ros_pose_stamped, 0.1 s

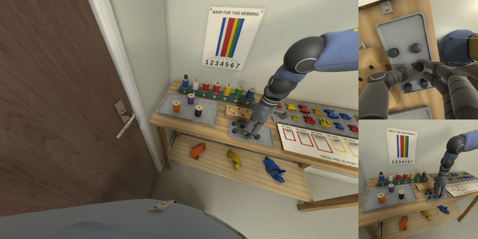R 574 -211 43, -1 1 -100, -95 32 1, 24, tips 0 -25 176, 15 23 178, -15 22 178. Base. Camera 130 16 541, 63 19 -76, 28 -96 0
pose: {position: {x: 0.5742, y: -0.2112, z: 0.0426}, orientation: {x: 0.582, y: -0.814, z: -0.005, w: 0.002}}
gripper: {position: 0.0243}
thumb: {thumb_x: 0.0000, thumb_y: -0.0246, thumb_z: 0.1765}
index: {index_x: 0.0152, index_y: 0.0227, index_z: 0.1781}
middle: {middle_x: -0.0152, middle_y: 0.0216, middle_z: 0.1784}
base: {forward: 0.0000, left: 0.0000, turn_left: 0.000}

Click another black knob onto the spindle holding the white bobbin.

pose: {position: {x: 0.5741, y: -0.2115, z: 0.0312}, orientation: {x: 0.582, y: -0.813, z: -0.005, w: 0.002}}
gripper: {position: 0.0148}
thumb: {thumb_x: 0.0000, thumb_y: -0.0196, thumb_z: 0.1765}
index: {index_x: 0.0152, index_y: 0.0178, index_z: 0.1781}
middle: {middle_x: -0.0152, middle_y: 0.0156, middle_z: 0.1784}
